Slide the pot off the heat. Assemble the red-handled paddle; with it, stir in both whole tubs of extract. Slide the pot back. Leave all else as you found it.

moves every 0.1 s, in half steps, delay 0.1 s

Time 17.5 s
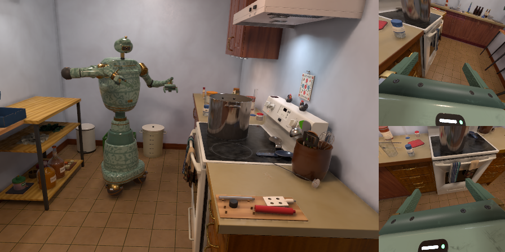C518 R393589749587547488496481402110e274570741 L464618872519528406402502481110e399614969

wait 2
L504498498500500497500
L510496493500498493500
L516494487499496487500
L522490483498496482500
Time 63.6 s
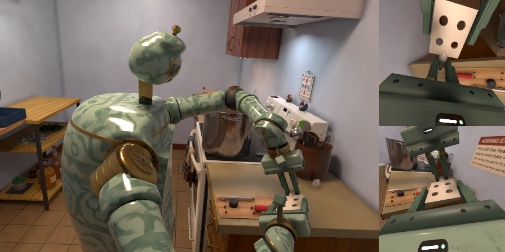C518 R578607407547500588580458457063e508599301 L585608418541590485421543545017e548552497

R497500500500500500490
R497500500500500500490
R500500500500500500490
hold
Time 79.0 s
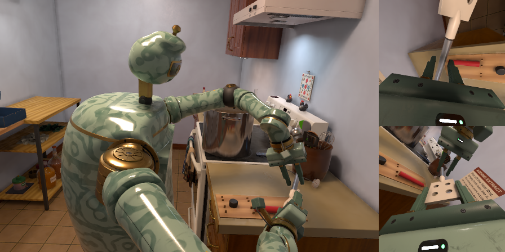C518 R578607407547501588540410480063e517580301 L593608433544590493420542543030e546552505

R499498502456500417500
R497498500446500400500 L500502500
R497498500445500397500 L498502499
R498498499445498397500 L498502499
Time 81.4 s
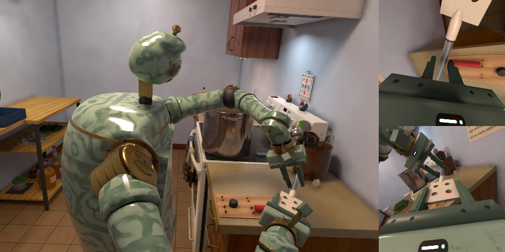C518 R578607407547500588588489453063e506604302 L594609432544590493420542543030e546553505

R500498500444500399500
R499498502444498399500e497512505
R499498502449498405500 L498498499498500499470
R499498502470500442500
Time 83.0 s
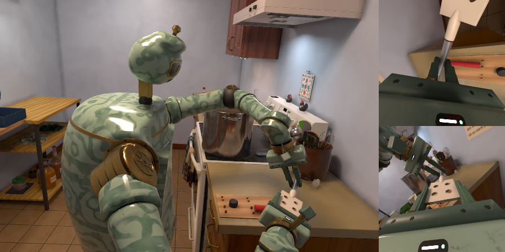C518 R578607407548500588570560462063e507602302 L594609432543590492420542543015e546553505

R494498501554498600500
R496498502557498599500
R496500502558498602500
R496498502558498602500
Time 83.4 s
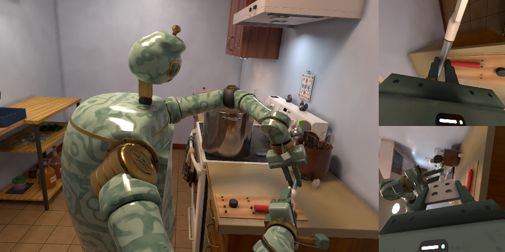C518 R578607407548500588512599493063e508600301 L594609432543590492420542543015e546553505

R494498501557498599500e510478497
R494498501557498599500
R496496502557498599500
R496496502557498599500
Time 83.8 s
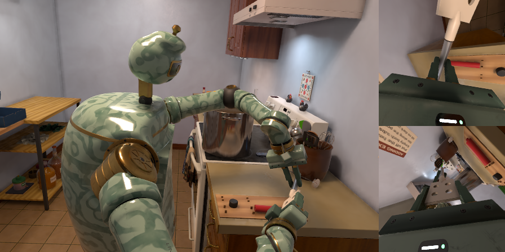C518 R578607407548501588433565536063e509596301 L594609432543590492420542543015e546553505

R496496502557498599500
R496496502558498598500
R494496501558498598500
R494496501557500599500
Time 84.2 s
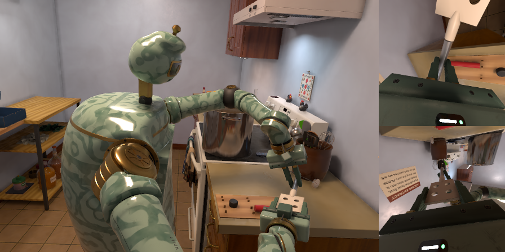C518 R578608407548501588412492548063e512591300 L594609432543590492420542543015e546553505

R496496502557500599500
R496496502559500600500
R497496500559500600500
R497496500558500598500
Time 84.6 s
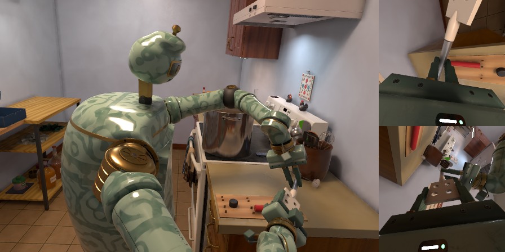C518 R578607407548501588451417528063e514585300 L594609432543590492420542543015e546553505

R497496500558500598500
R497496500557500599500e514474505
R497496500553500591500
R497498500534500559500
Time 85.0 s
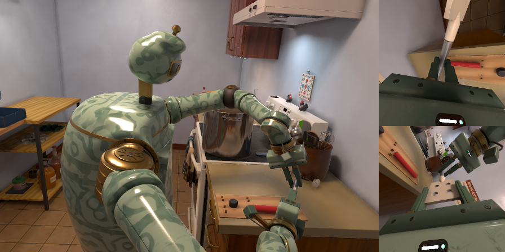C518 R578607407547501588525404488063e517580301 L594609432543590492420542543015e546553505

hold
hold
hold
L500498503500498500515
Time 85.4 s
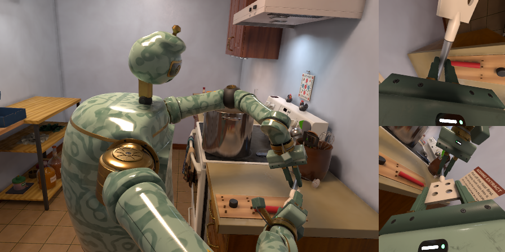C518 R578607407547501588541411479063e517579301 L594609432543590492420542543015e546553505

hold
hold
L498500499500500500500
R500498500487500476500
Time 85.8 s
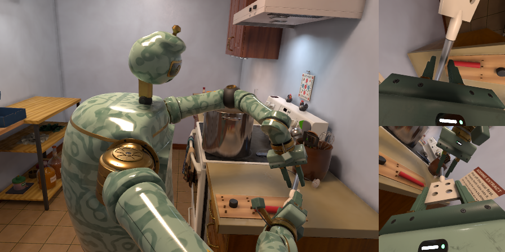C518 R578607407547501588538410481063e517579301 L594609432543590493420542543030e546553505

R500498500466500434500
R497498500451500406500
R497498500446500400500e492516497
R497498500444500399500
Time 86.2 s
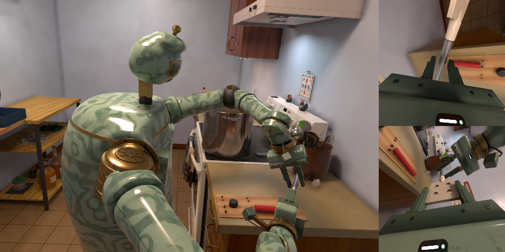C518 R578607407547500588479403512063e515583301 L594609432543590493420542543030e546553505

R499498502444498399500
R500498500444498396500
R500498500445500397500
R498498499447500399500
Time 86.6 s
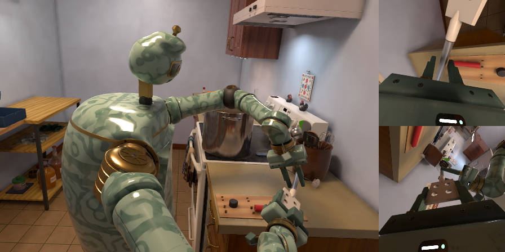C518 R578607407547501588420459543063e513589300 L594609432543590493420542543030e546553505

R498498499446500400500
R500498500446500400500
R499498502447500399500
R500498500446500400500
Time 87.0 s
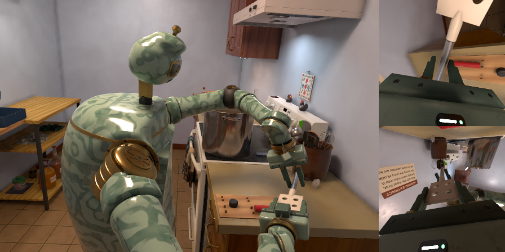C518 R578607407547500588421545542063e510595301 L594609432543590493420542543030e546553505

R498498499446500400500
R497498500445498397500
R499498502446498400500
R500498500446500400500
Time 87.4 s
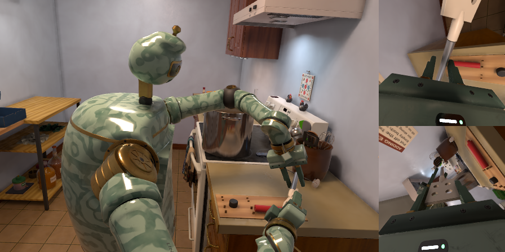C518 R578607407547501588480598510063e509598301 L594609432543590493420542543030e546553505

R500498500445500397500
R498498499447500399500
R497498500446500400500
R499498502446498400500
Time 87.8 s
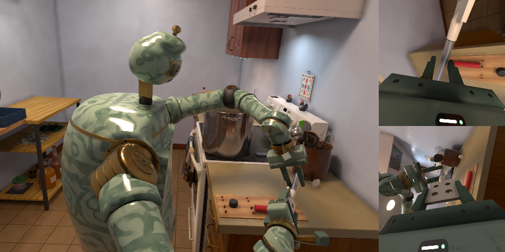C518 R578607407548501588555578470063e507601301 L594609432543590493420542543030e546553505

R499498502446498400500
R500498500446500400500
R500498500446500400500
R499498502447498399500
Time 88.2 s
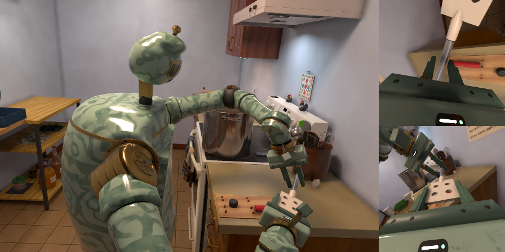C518 R578607407548501588588500452063e506603302 L594609432543590493420542543030e546553505

R497498500446498400500e494512505
R497498500444500399500
R499498502444500399500
R499498502459498422500 L497500500500500500470
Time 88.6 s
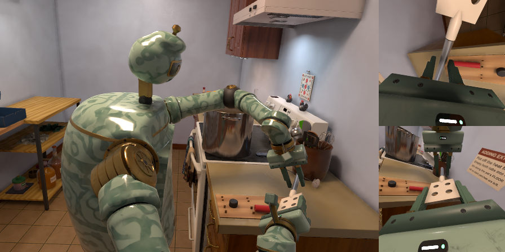C518 R578607407547501588556422471063e505605303 L594609432543590493420542543030e546553505

R500498500482498463500
hold
hold
R497498500513502524500
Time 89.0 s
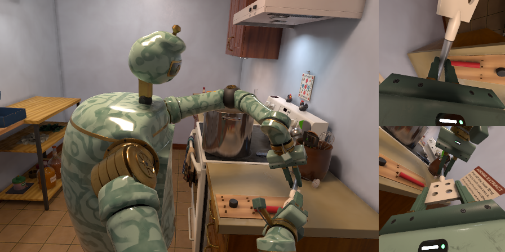C518 R578607407547500588542412478063e504607304 L594609432543590493420542543015e546553505

R497498500537502565500
R499498502552500593500
R500498500555500598500
R497498500556500601500 L500498500
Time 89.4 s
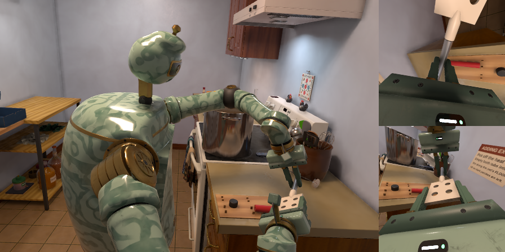C518 R578607407547500588582465456063e506604303 L594609432543590493420542543015e546553505

R497500500556500601500
R497500500556500601500
R497500500554500600500
R497498500556500601500
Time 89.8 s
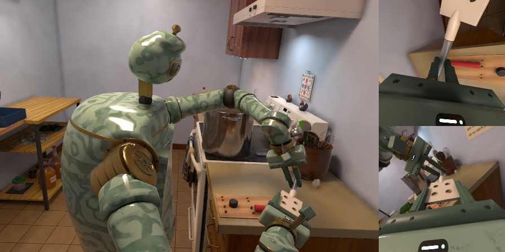C518 R578607407548500588575551459063e507602302 L594609432543590492420542543015e546553505

R496500502554498600500
R496498502555498598500
R496498502556498601500
R494498501556498601500
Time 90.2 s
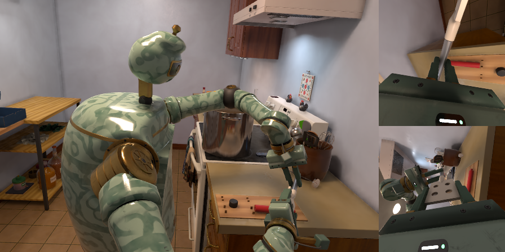C518 R578607407548500588502600498063e508600302 L594609432543590492420542543015e546553505

R494498501555498598500e508480496
R496498502555498598500
R496498502557498599500
R496498502559498600500
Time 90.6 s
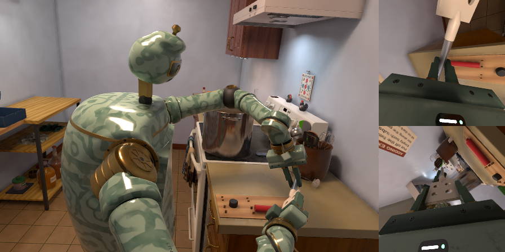C518 R578607407548501588440573532063e509597301 L594609432543590492420542543015e546553505

R494496501557498599500
R494496501555498598500
R496496502559498600500
R496496502557500599500e518464498
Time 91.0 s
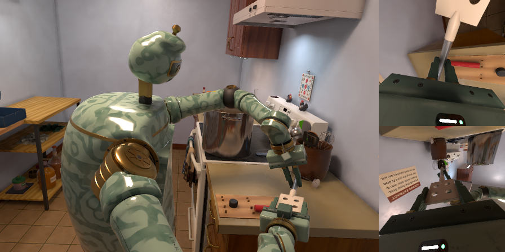C518 R578607407548501588412492548063e511592300 L594609432543590493420542543015e546553505

R496496502557500599500
R496496502557500599500
R497496500558500598500
R497496500559500600500
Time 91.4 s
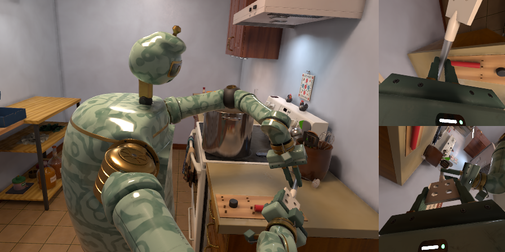C518 R578607407547501588459412523063e514585300 L594609432543590492420542543015e546553505

R497496500557500599500
R497498500557500599500e512474504
R497498500557500599500
R498498499545500578500
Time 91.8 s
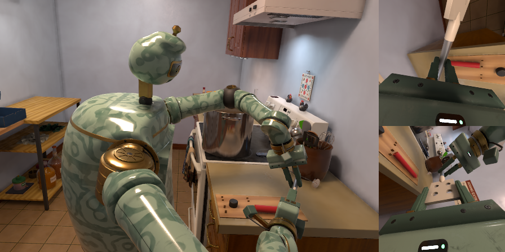C518 R578607407547500588524404488063e517580301 L594609432543590493420541544016e546553505

R498498499522502538500
hold
hold
hold
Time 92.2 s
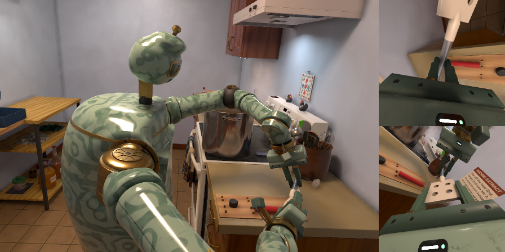C518 R578607407547501588540411479063e517579301 L594609432543590492420542543015e546553505

L500498500500498497515
hold
hold
hold
R499500502487500476500 L499500502
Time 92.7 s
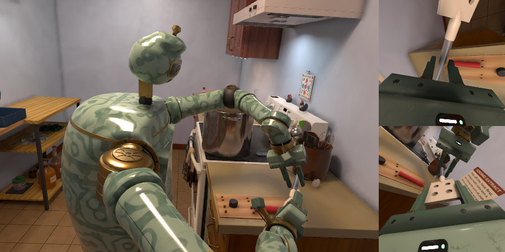C518 R578607407548500588540411479063e517579301 L594609432544590493420542543030e546553505

R499500502465498436500
R498498499449498405500
R498498499445500397500e491520499
R497498500445500397500
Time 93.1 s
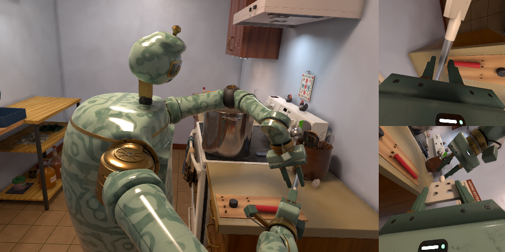C518 R578607407547500588479403512063e515583301 L594609432544590493420543543030e546553505

R499496502444500399500
R499498502445500397500
R498498499445498397500
R498498499445500397500
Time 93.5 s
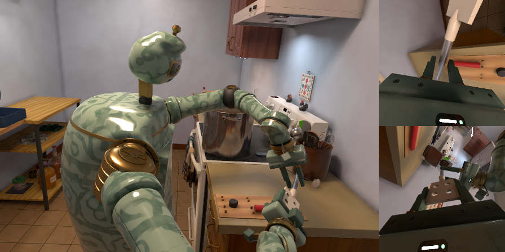C518 R578607407547500588425448540063e513588300 L594609432544590493420543543030e546553505

R500498500444500399500
R499498502445500397500
R499498502445500397500
R498500499445500397500
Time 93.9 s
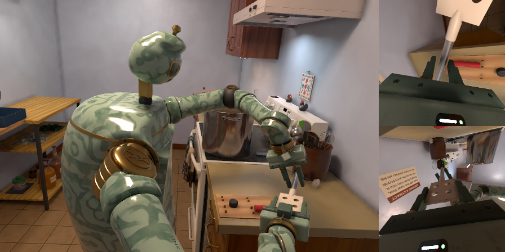C518 R578607407547500588417535544063e510595301 L594609432544590493420543543030e546553505

R498498499446500400500
R500498500457500423500 L498498499500500500470
R499498502481500464500
hold
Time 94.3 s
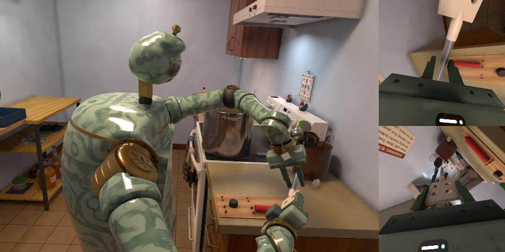C518 R578607407547501588459589521063e509597301 L594609432544590493420542543030e546553505

hold
hold
L500498500
R496498502514498525500
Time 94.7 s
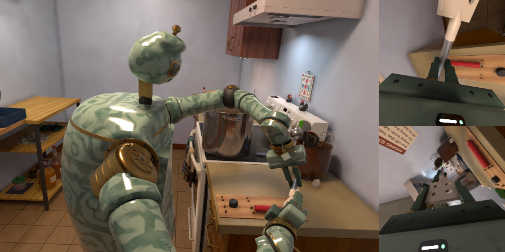C518 R578607407548500588460589521063e508598301 L594609432543590493420542543015e546553505

R496498502537498565500
R496498502555498593500e513470495
R496498502559498603500
R496498502561498604500
